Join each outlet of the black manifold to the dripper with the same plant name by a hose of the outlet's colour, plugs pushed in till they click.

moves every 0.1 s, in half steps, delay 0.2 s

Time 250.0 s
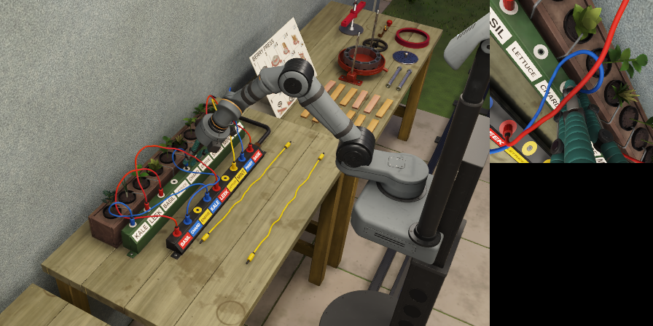C542 R470827625453587515417451527016e549727599

R503536498496500493500
R505548497497500490500
R507556496496502489500
R507556496
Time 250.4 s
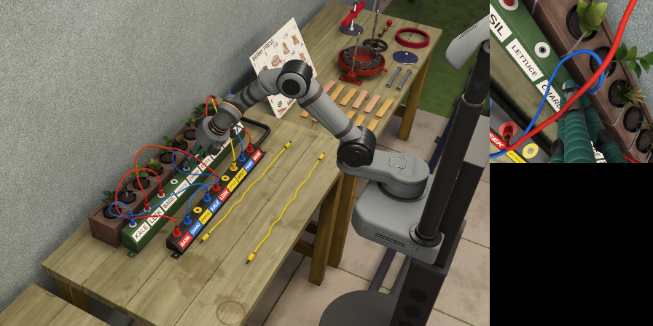C542 R471829625453587515417451527016e548728600

R507550496
R492508502499500498510
hold
hold
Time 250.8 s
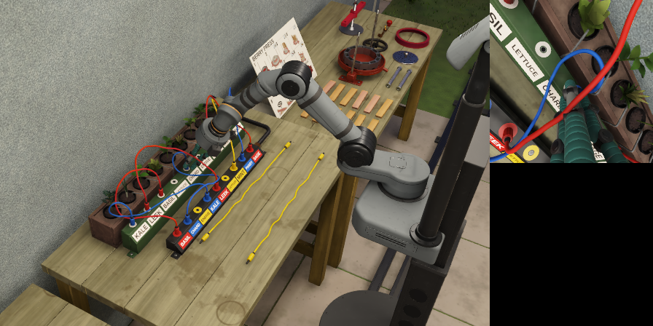C542 R471830625453587515417451527017e547729600

R500500500499500498492
hold
hold
hold
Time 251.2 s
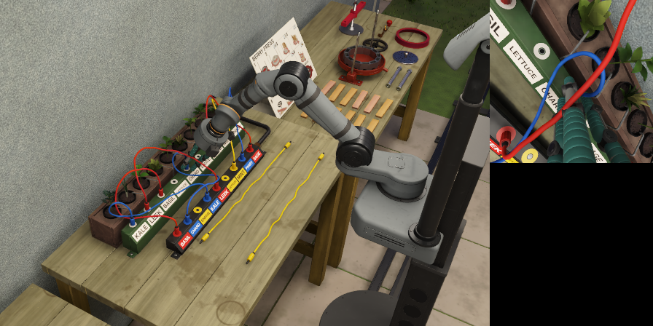C542 R470831625454587515417451527023e547729600

hold
hold
R504502500500500500489
R508502498501498502500
R508500498
